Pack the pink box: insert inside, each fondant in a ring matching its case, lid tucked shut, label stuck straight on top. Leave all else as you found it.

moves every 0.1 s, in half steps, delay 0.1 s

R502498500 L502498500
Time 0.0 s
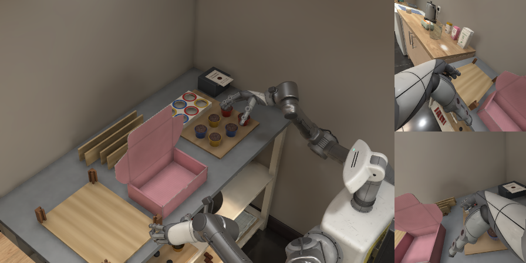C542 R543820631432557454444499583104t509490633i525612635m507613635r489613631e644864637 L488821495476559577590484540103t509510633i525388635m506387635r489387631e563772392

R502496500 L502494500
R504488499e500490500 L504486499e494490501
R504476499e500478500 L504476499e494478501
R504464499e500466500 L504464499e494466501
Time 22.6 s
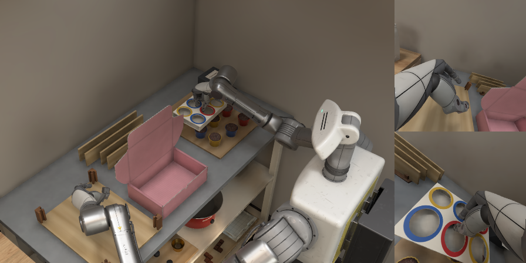C542 R512845668500600500421500562000t516538635i518558636m507548573r489545564e601829611 L425823527532556576592500461034t513484634i516415636m506453580r489456572e484819409

R474498496500494500500 L498498482 B497507487
R487498499 L502496491500498500500 B499504492
hold
R502498500
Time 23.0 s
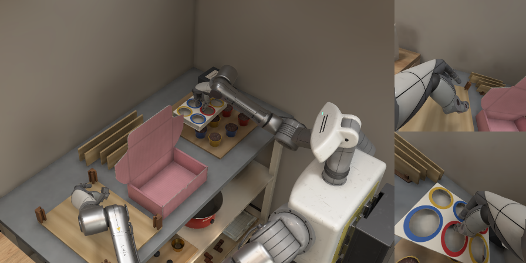C542 R513845668500600500421500562000t516538635i518558636m507548573r489545564e601827609 L425823528533556576592500460034t513484634i516415636m506453580r489456572e482819408

hold
hold
hold
R504498499
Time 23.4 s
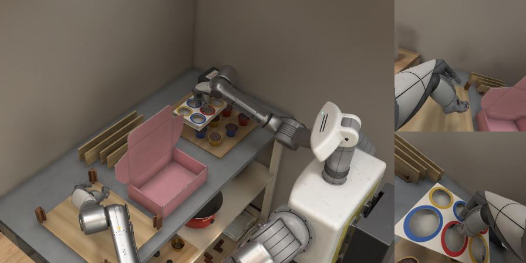C542 R512845668500600500421500562000t516538635i518558636m507548573r489545564e601827609 L425823528533556576592500460034t513484634i516415636m506453580r489456572e482819408

hold
hold
hold
R518498479
R533496457
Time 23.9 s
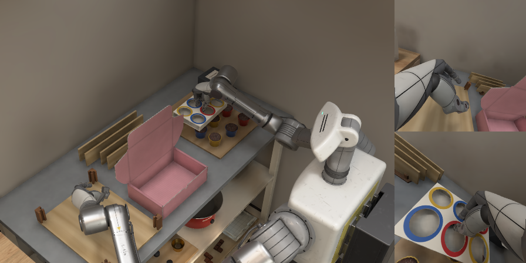C542 R513845667500600500421500562000t516538635i518558636m507548573r489545564e602828609 L425823528533556576592500460034t513484634i516415636m506453580r489456572e482819408

R550496433
R559494418
R564496407t500506498i500494498
R561496401t501507498i501493498m500500499
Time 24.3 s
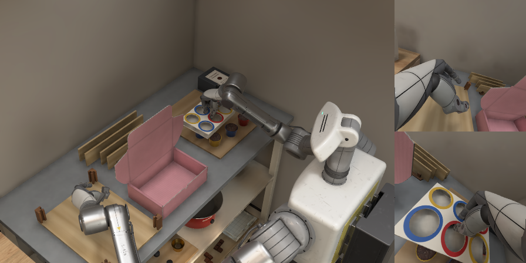C542 R524844651499600501421499562000t516538635i518558636m507548573r489545564e613838604 L426823528533556576592500460034t513484634i516415636m506453580r489456572e482819408

R545498395t500508497i501493497r500500499
R521498390t500508497i501492497m500500498r500500498
R486498390t500508497m500500498
R457498395t500508498i501494498m500500497r499501498
